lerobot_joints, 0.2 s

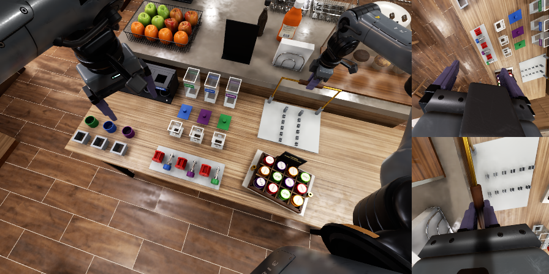R joints 75 80 -92 57 -74 7 32, 363 -720 955, 0 0 -100, -60 80 0, 19. L joints 127 -6 -114 70 -78 44 163, 508 -49 1244, 0 0 -100, 0 -100 0, 94. Torso joints 736. Base. Camera 207 -36 1606, 32 -24 -91, -60 -80 0
{"right_j1.pos": 75.2, "right_j2.pos": 79.9, "right_j3.pos": -92.5, "right_j4.pos": 57.5, "right_j5.pos": -73.9, "right_j6.pos": 6.9, "right_j7.pos": 32.1, "right_grip.pos": 21, "left_j1.pos": 127.1, "left_j2.pos": -6.3, "left_j3.pos": -113.8, "left_j4.pos": 69.8, "left_j5.pos": -77.8, "left_j6.pos": 44.0, "left_j7.pos": 162.9, "left_grip.pos": 100, "t1.pos": 736.4, "forward.pos": 0.0, "left.pos": 0.0, "turn_left.pos": 0.0}

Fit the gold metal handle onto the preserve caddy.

{"right_j1.pos": 77.6, "right_j2.pos": 80.8, "right_j3.pos": -91.1, "right_j4.pos": 58.3, "right_j5.pos": -77.4, "right_j6.pos": 5.4, "right_j7.pos": 31.6, "right_grip.pos": 0, "left_j1.pos": 127.1, "left_j2.pos": -6.3, "left_j3.pos": -113.8, "left_j4.pos": 69.8, "left_j5.pos": -77.8, "left_j6.pos": 44.0, "left_j7.pos": 162.9, "left_grip.pos": 100, "t1.pos": 736.4, "forward.pos": -0.3, "left.pos": 0.0, "turn_left.pos": 0.0}
